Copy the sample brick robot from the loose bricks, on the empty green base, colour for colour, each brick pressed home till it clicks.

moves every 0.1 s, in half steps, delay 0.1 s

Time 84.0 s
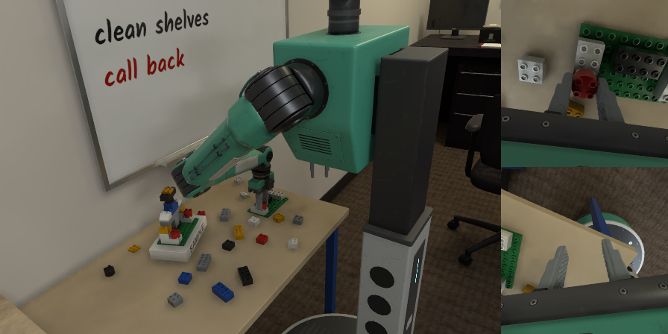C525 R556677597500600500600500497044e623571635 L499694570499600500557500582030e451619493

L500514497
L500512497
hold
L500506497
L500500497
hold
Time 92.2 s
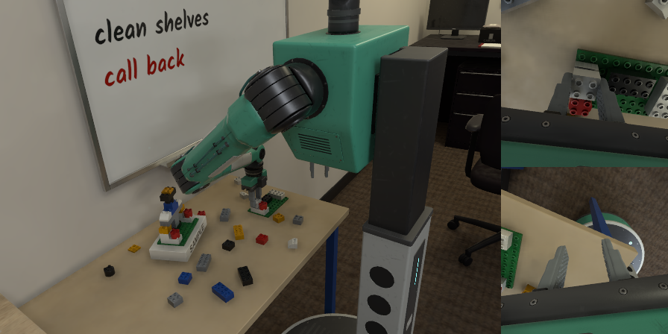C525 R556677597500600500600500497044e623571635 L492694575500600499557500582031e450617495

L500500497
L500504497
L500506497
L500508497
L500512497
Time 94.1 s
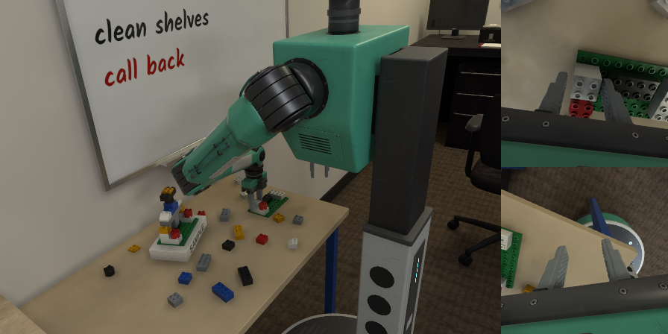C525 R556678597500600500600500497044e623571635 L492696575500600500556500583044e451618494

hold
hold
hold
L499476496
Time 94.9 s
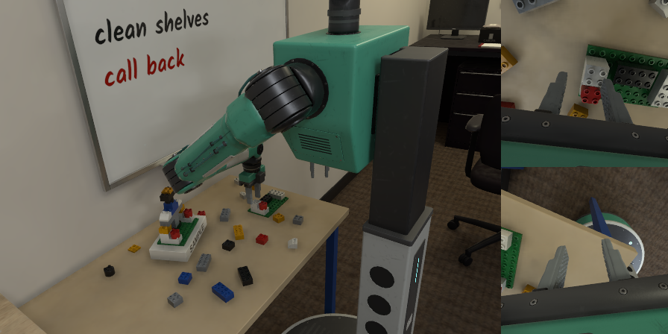C525 R556678597500600500600500497044e623571635 L490686570500600500557500582044e445615492

L450472405500504500500e438478419
L449482400500504500500e444480410
L450488398500504500500e452482404
L450492398498504501500e459480403
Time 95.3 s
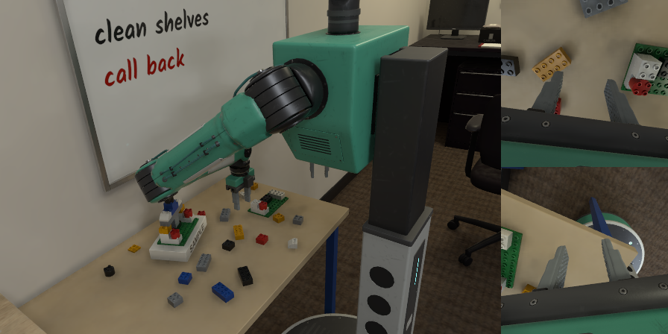C525 R556678597500600500600500497044e623571635 L479680550500600501559499580054e432610474

L450496398497504500500e462476401
L450498398499504498500e468472399
L448500399500504500500e474470397
L448502399500504500500e481468396
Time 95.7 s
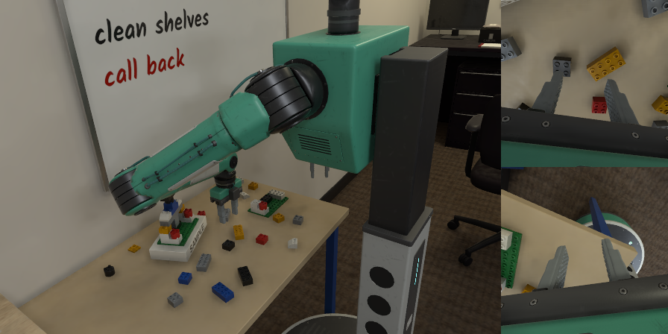C525 R556678597500600500600500497044e623571635 L466680526500600500562500578054e422603446

L450502398500506500500e488464396
L451502399e494460396
L449504400498504501500
L449506400497504500500
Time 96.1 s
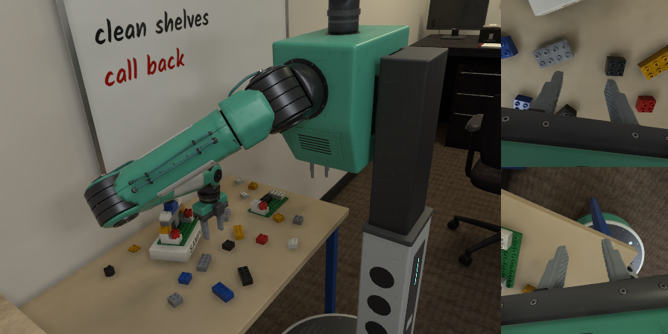C525 R556677597500600500600500497044e623571635 L457680507500600501565500576054e421597428

L449506400500504500500
L451506399500504500500
L451508399500504500500e519448415
L450512402500504500500
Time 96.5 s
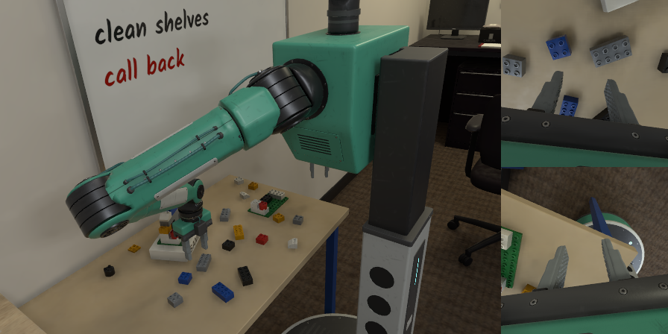C525 R556677597500600500600500497044e623571635 L445682485500600500567500574054e423588406

L449514403498504501500
L454516410498504501500
L462520423500504500500
L473524445500504500500
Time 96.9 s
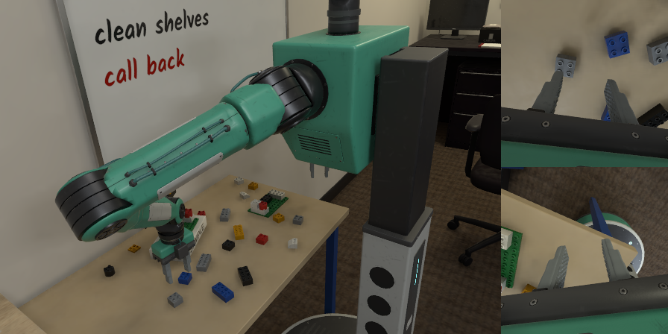C525 R556677597500600500600500497044e623571635 L435685465500600500569500572054e429578390

L485522467
L493514485
hold
hold
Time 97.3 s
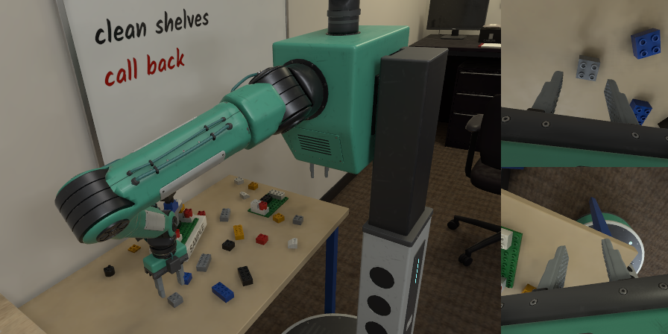C525 R556677597500600500600500497044e623571635 L432690459500600500570500571054e431576386

hold
hold
hold
L503498500
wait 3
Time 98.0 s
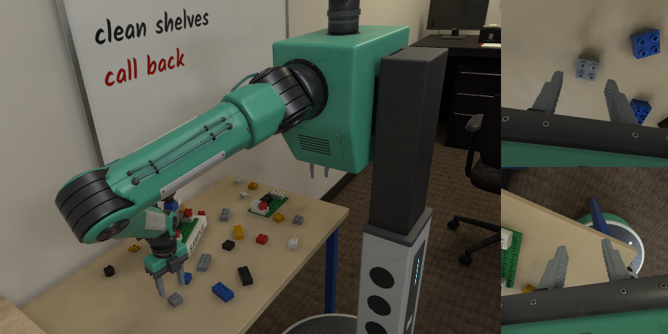C525 R556677597500600500600500497044e623571635 L432689459500600500570500571054e431576386

L502518503500502500500
L504538505
L504544505
L502538503
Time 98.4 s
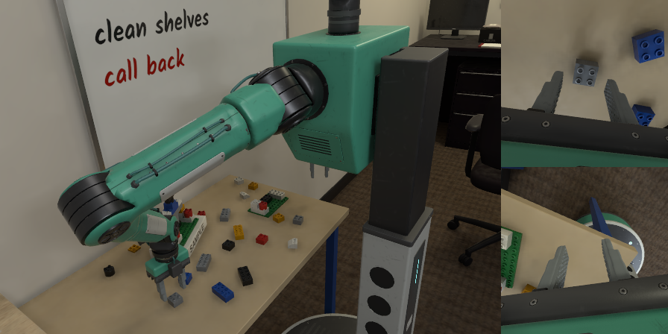C525 R556677597500600500600500497044e623571635 L432695460500600500571500570054e430578388

L503528500
L502516499e494506512
hold
L500500500
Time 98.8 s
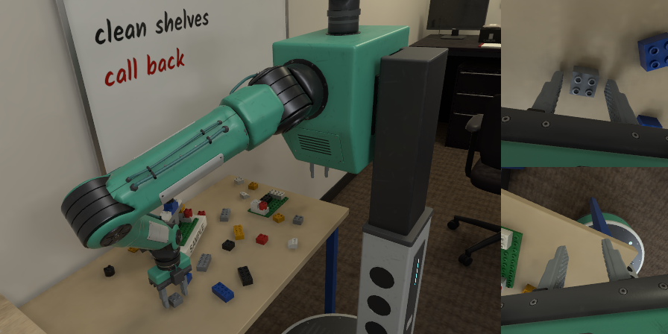C525 R556677597500600500600500497044e623571635 L432700460500600500571500570054e429582391

hold
L502498499500500500460
L502498499500500500460
L502498499500500500460
L502498499500500500469
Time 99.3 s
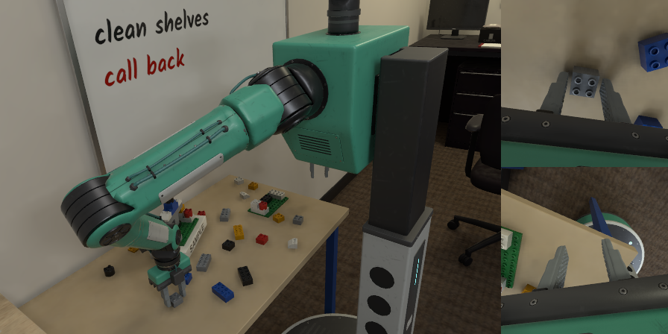C525 R556677597500600500600500497044e623571635 L432700460500600500571500570031e429582392

hold
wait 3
L502476503
L506454511
L520444533
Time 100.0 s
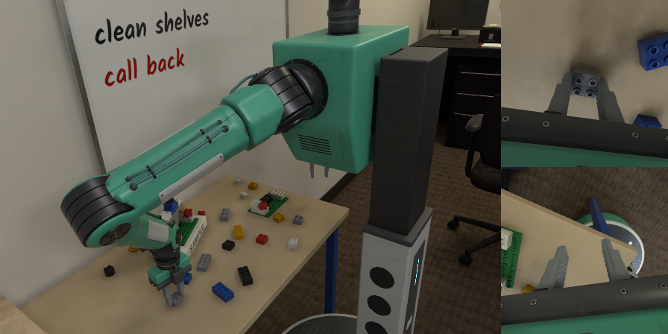C525 R556677597500600500600500497044e623571635 L432699460500600500571500570031e429581391

L535446556500498500500
L545452579500496500500
L549462588500496500500e473528561
L550472592500496500500
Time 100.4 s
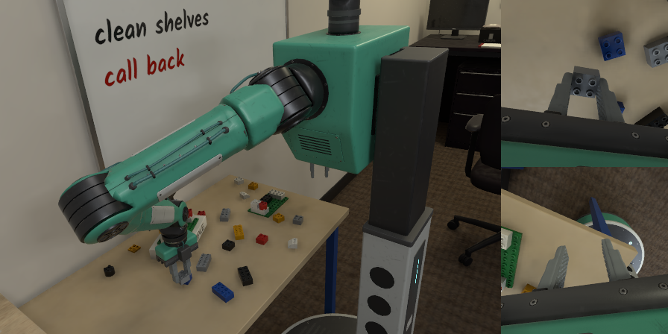C525 R556677597500600500600500497044e623571635 L439687472500600500570500571031e427582394

L552476594500496500500
L554480594500496500500
L553484596
L552486594502496499500e488540600
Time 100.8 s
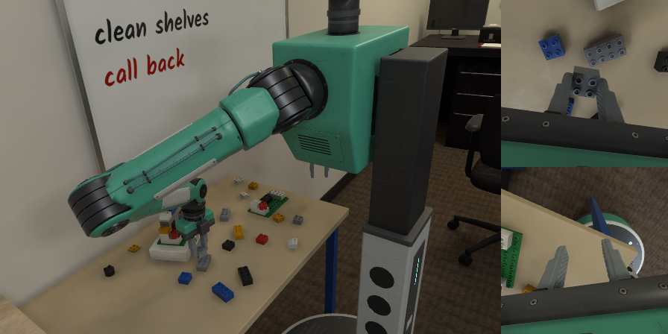C525 R556677597500600500600500497044e623571635 L450682492500600500568500574031e422590411

L552488594e492536602
L552488594501496502500e500538606
L554490594501496502500e507538605
L554492594e513534606
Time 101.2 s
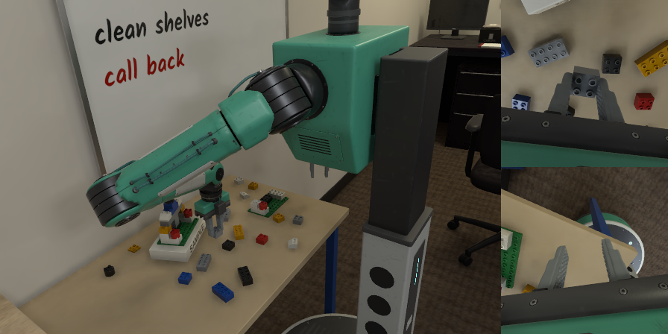C525 R556678597500600500600500497044e623571635 L461680513500600500566500575031e421599433

L552492594502496499500e518530607
L552494594e524528605
L553494593500496500500e532524604
L553494593e536520603
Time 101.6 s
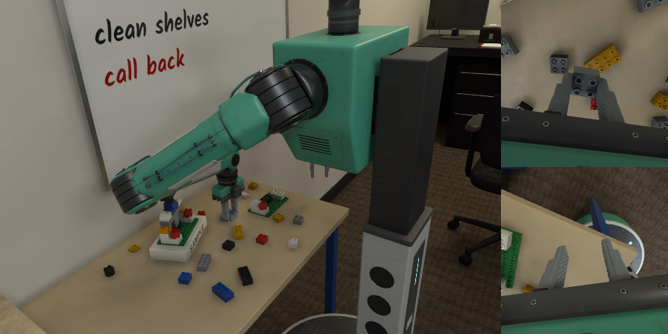C525 R556678597500600500600500497044e623572635 L472678534500600500564500577031e425606456

L552496594503496500500e541518600
L552500594503496500500e546516596
L552500594502496499500e552512594
L552504594500496500500e558510592
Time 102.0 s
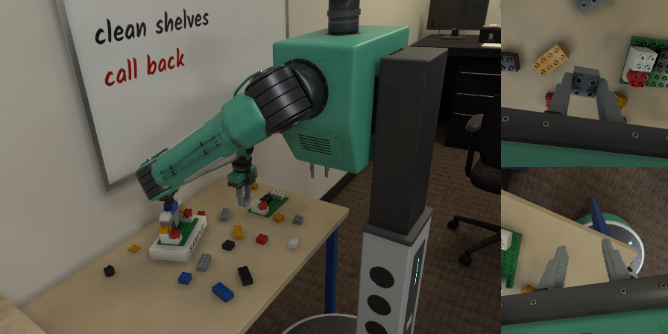C525 R556678597500600500600500497044e623572635 L484678556500600500561500579031e433610478

L552508591e564508590
L552514591503496500500e569506583
L549522588e574506577
L539536571503496500500e569508561
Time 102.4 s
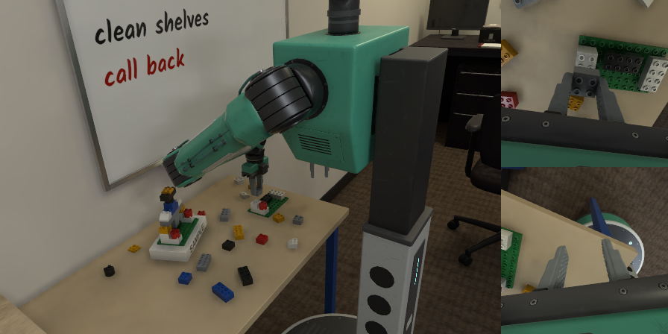C525 R556678597500600500600500497044e623571635 L495680577500600499559501581031e447612498

L528544549
L514540525502498499500
L502530506502498499500
L498516497
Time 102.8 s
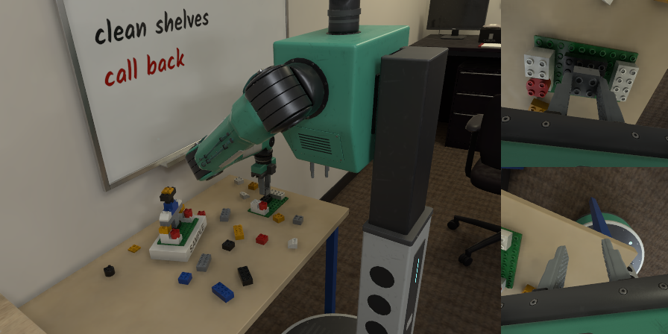C525 R556678597500600500600500497044e623571635 L502688589500600500557500582031e459614507

hold
L500498497
hold
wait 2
L499498496
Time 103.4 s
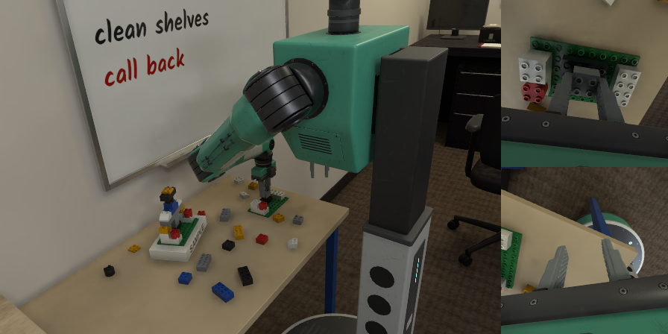C525 R556678597500600500600500497044e623571635 L502691589500600500557500582031e460615507

hold
hold
hold
L499502498
L499506498
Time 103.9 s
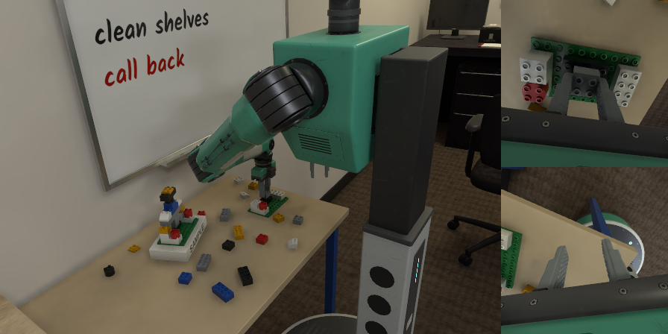C525 R556678597500600500600500497044e623571635 L502691588500600500557500582031e460615507

L499506498
L500506497
L500504497
L500504497
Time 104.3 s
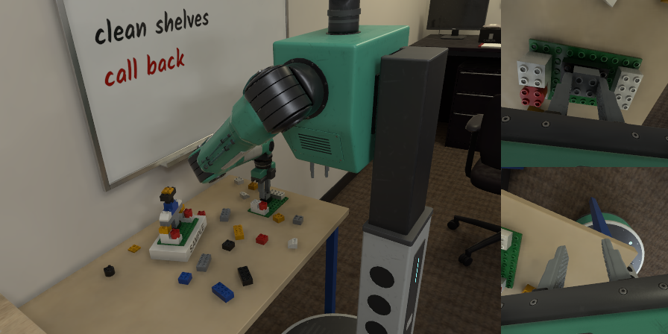C525 R556678597500600500600500497044e623571635 L501693588500600500557500582031e461615507

L500508497
L500512497
L500514497
L500514497
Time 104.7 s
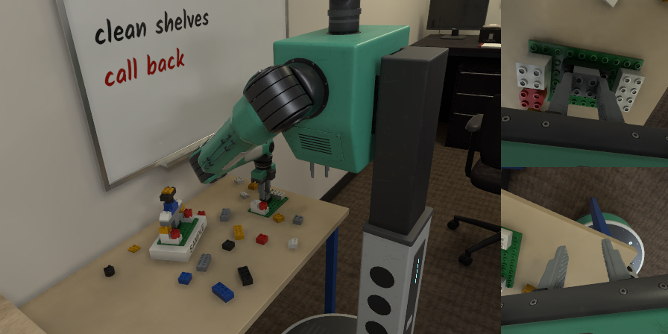C525 R556677597500600500600500497044e623571635 L501694589500600500557500582031e461616507

hold
L500510497500498500500
L500504497
L500500497
L500498497
hold
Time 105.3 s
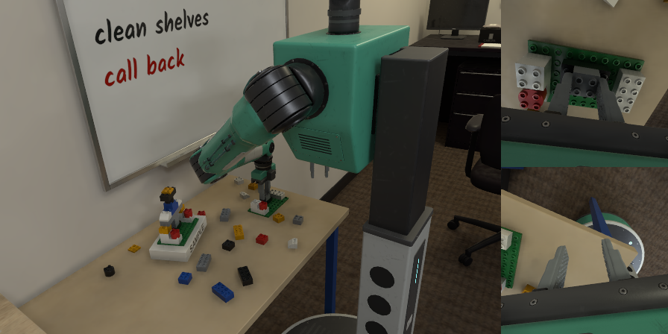C525 R556678597500600500600500497044e623572635 L501694589500600500557500582031e462616507

hold
L501498494500500500513
hold
L500498497
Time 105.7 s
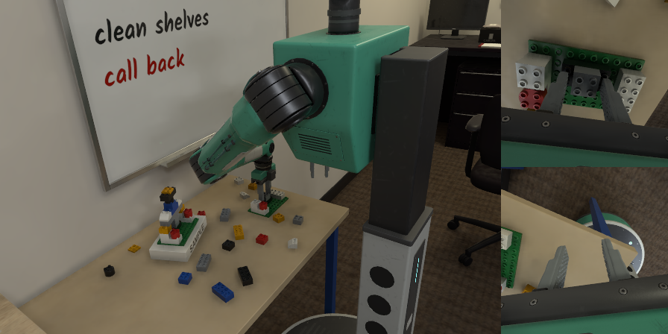C525 R556678597500600500600500497044e623571635 L501694588500600500556500583044e461616507

hold
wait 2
L500482497
L496468498501502502500
L477464493502516503500
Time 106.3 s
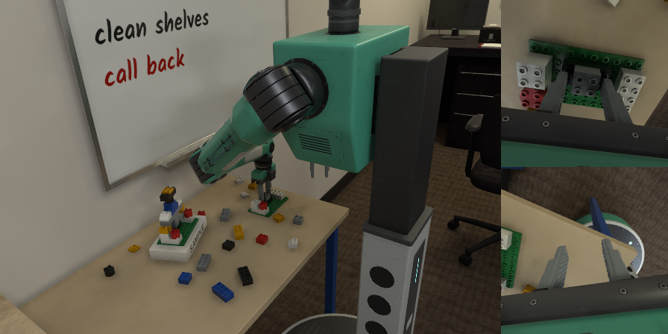C525 R556678597500600500600500497044e623571635 L501693588500600500556500583044e461616507

L458468484504528505500e453472488
L443474481505534506500
L434480480508534507510
L433486478508534507500
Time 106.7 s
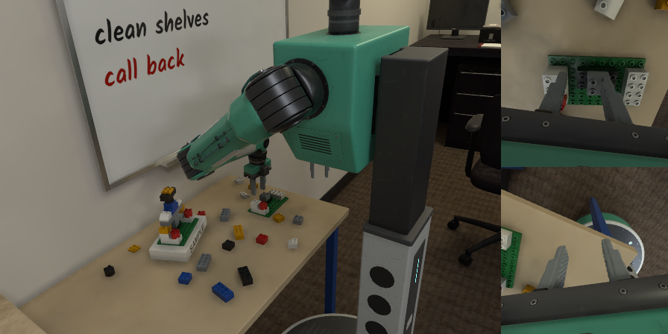C525 R556678597500600500600500497044e623572635 L493686586497600503570500571044e452611504

L433490475506534505500
L433492478506534505500
L433492478508534504500
L433494478508534504500e455474461
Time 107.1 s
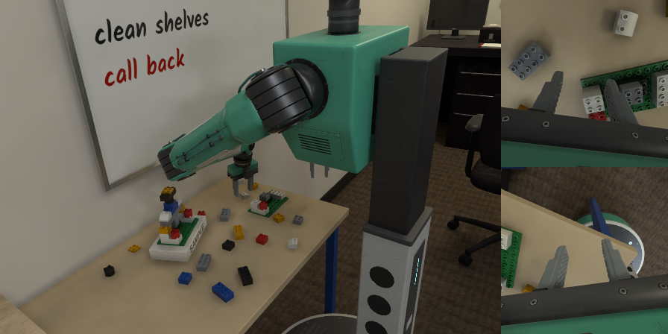C525 R556678597500600500600500497044e623571635 L478684582494599510586500551054e441606495

L433494478508534504500e458472462
L436494479508534504500e461476459
L436496479510534503500
L435498477510534503500
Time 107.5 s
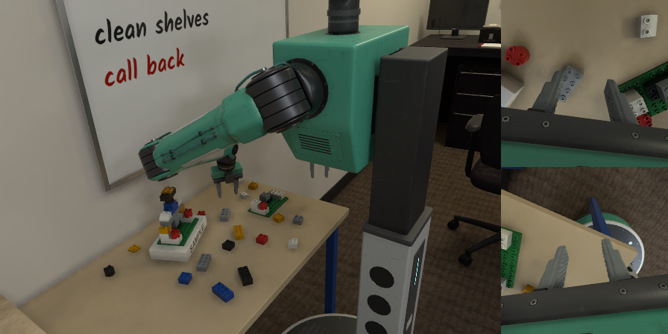C525 R556678597500600500600500497044e623571635 L464683577495598517596500527054e431601486

L433498478508534501500
L436502478508534501500
L437506477510534500500
L444514480510534500500
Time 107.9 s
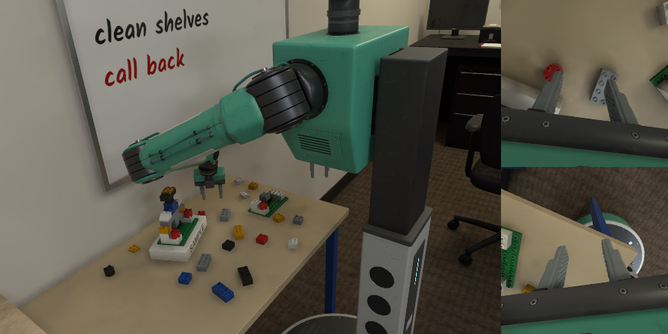C525 R556678597500600500600500497044e623571635 L449683573499597525600500501054e425597475

L452518484509534498500
L472520489507530500500e496498488
L487518493507522500500
L496510495504512499500
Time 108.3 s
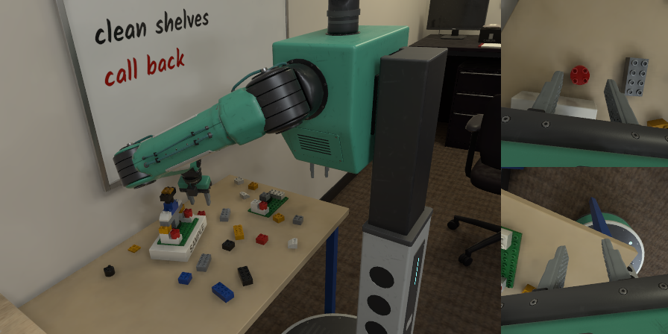C525 R556677597500600500600500497044e623571635 L439687570507595530597500477054e422596469

hold
L502498499
hold
hold
hold
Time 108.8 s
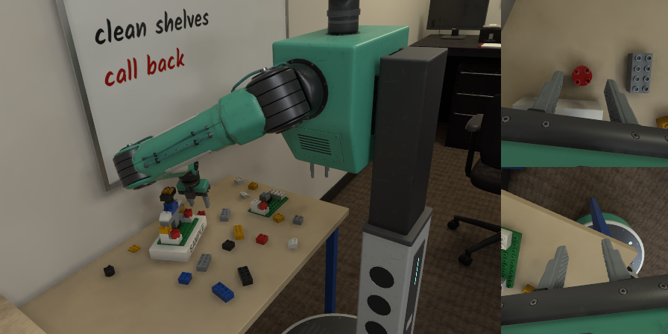C525 R556678597500600500600500497044e623571635 L439689570509594532596500472054e422597468

L500516500
L498534501
L497542500
L499538498
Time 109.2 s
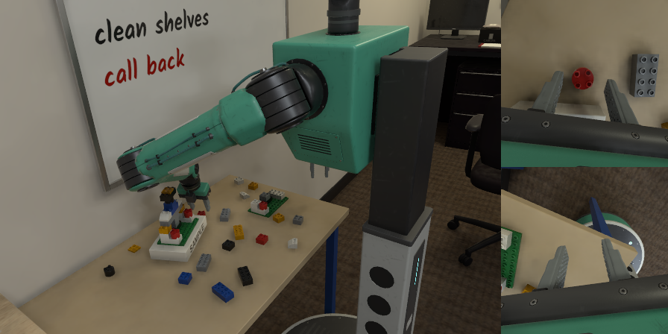C525 R556678597500600500600500497044e623571635 L439694570509594532596500472054e424599470

L502528499
L500514497
L499506496
hold
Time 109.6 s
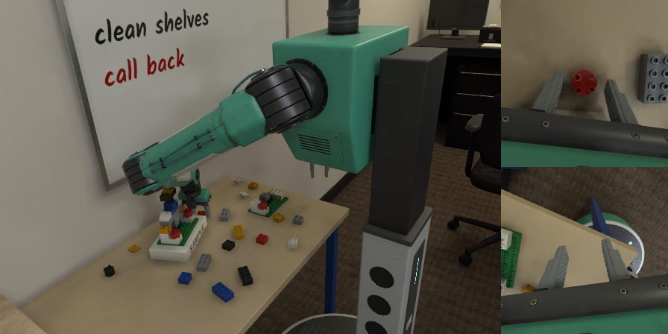C525 R556678597500600500600500497044e623571635 L439699570509594532596500472054e426603471

hold
L502498499500500500460
L502498499500500500460
L500498497500500500460
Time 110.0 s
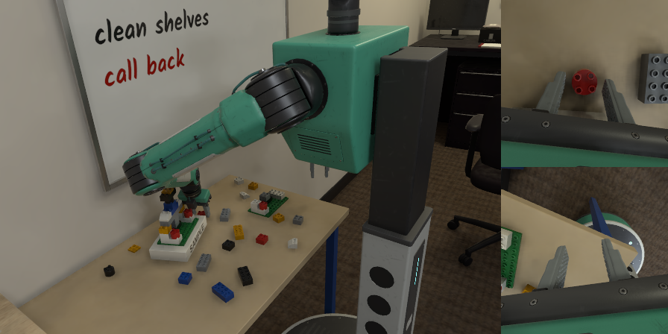C525 R556678597500600500600500497044e623571635 L439700570509594531596500472037e426603471

L500498497500500500469
hold
hold
L507476500
L521456504500502500500e488476504
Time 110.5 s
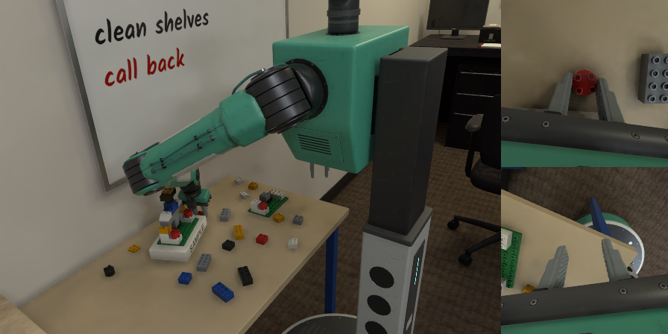C525 R556678597500600500600500497044e623571635 L439698571509594531596500472030e426602471

L548452514500510500500
L580460522500518500500
L599468528500520500500
L604472531500522500500
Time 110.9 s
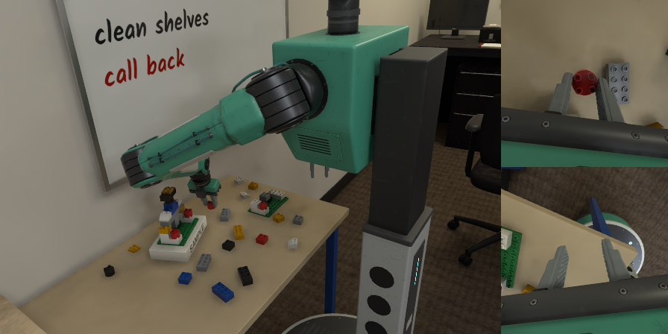C525 R556678597500600500600500497044e623571635 L454689575512594530592500462030e426599476

L607476532500522500500e522498556
L609478530500522500500e528498559
L609482530500520500500e533502560
L609484530499520498500
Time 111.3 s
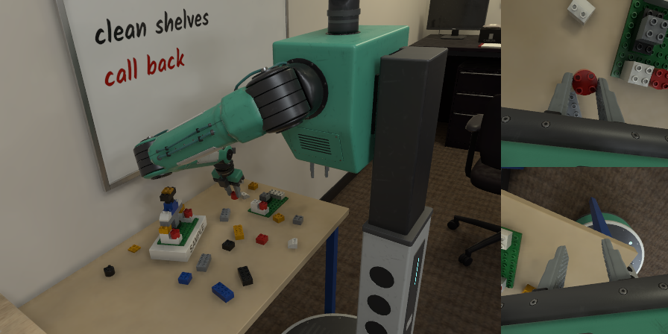C525 R556678597500600500600500497044e623571635 L475685582516595528586500449030e430599485

L610486532500522500500
L608490533500522500500
L607498534500522500500
L602504538502520499500e563510566
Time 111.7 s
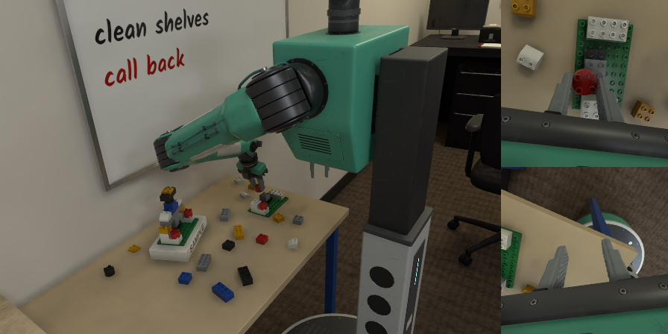C525 R556678597500600500600500497044e623571635 L498683589521595524576500436030e439601498

L589514535502520499500
L570522529500520500500
L541524517500512500500
L515522506
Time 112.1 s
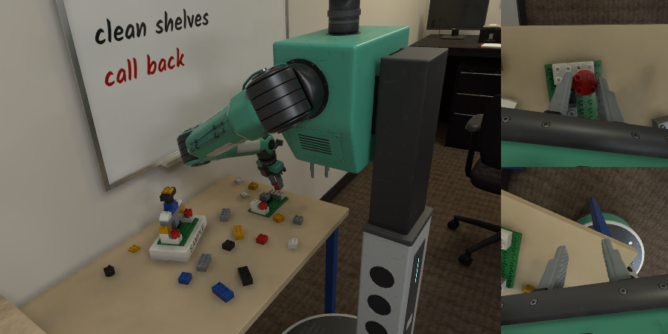C525 R556678597500600500600500497044e623572635 L516687597525595521566499425030e453604511

L502512499
L500502497
hold
hold
L499504498
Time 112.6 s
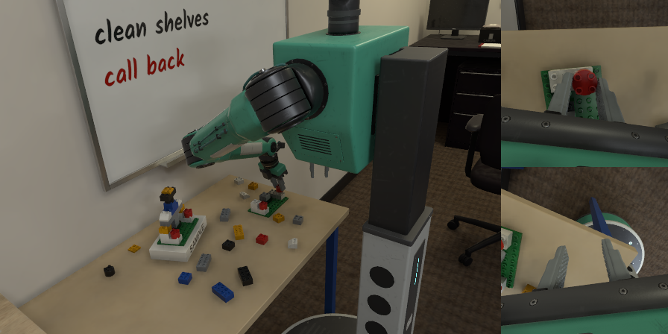C525 R556678597500600500600500497044e623572635 L517690597525595521566500425030e456606512

L498508497
L498508497
L498506497
L500504497
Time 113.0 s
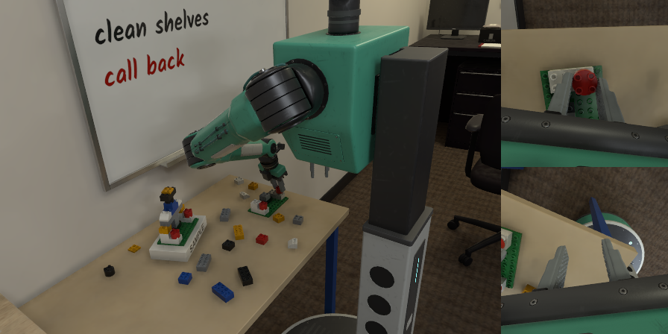C525 R556678597500600500600500497044e623572635 L516692597525595521566500425030e456607511

L502504499
L502506499
L500512497
L500514497
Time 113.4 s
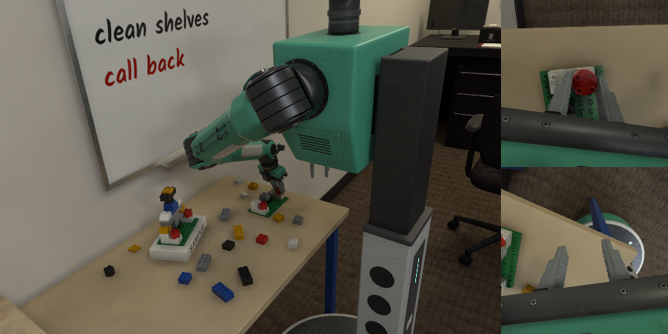C525 R556677597500600500600500497044e623572635 L517692597525595521566500425030e457607511

L500514497
L500512497
L500510497
L500506497
L500500497
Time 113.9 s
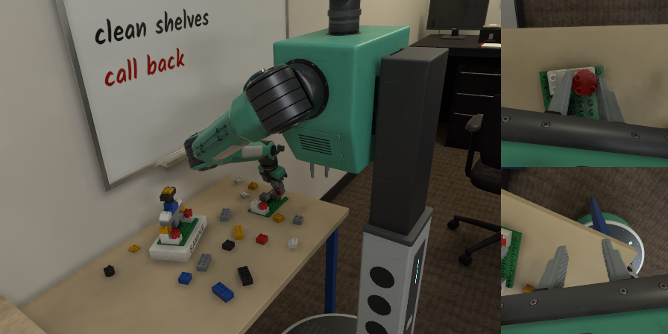C525 R556678597500600500600500497044e623572635 L517693597525594522566500425030e457608511

L500498497
hold
hold
L500498497500502500513
hold
